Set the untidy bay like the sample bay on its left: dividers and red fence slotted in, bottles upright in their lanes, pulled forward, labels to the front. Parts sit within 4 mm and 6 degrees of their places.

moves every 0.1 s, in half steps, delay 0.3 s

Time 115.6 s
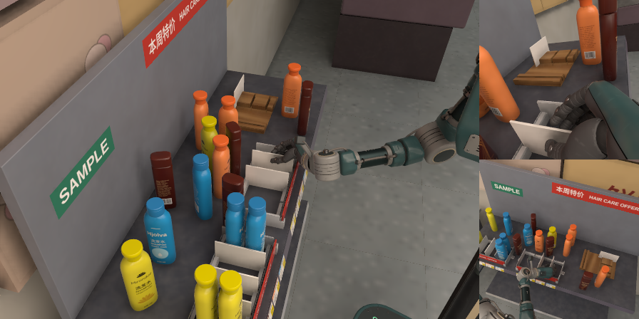C541 R532726516427563526524489596017t515531625i521563626m504562626r488563622l472565609e642693492

R481442511504464488500e512484563
R474450515507450484500e513476579
R469452519509442483500e510464594
R466448521509438483500e504450603
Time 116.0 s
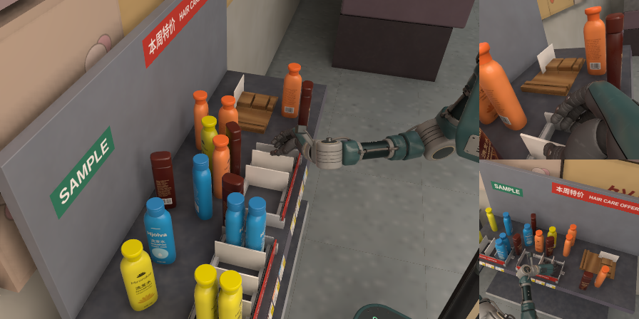C541 R531714516427565520514487598026t515526625i521567626m504567626r488568622l472570609e643691499

R465448519508436481500e495438608
R465448519508436481500e485426607
R465450516508438481500e478416600
R467452515509444483500e473412587
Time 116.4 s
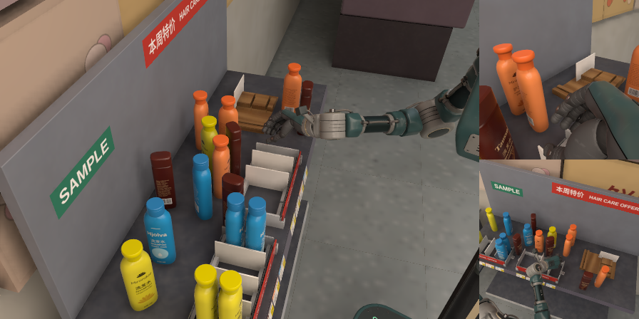C541 R525704519432573494471482594026t515526625i521567626m504567626r488568622l472570609e644682520

R474460511506456487500
R482472509504468491500
R492484502501482495500
hold
